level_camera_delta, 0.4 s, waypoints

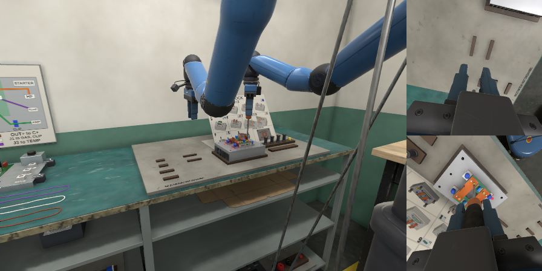R 206 154 895, 0 100 0, -19 0 -98, 30. L -49 170 893, -2 100 7, 43 7 -90, 24. Base. Camera 386, 0 28 96, 100 1 0

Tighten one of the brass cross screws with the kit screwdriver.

R500500499500397500490 L500500500 B500500500
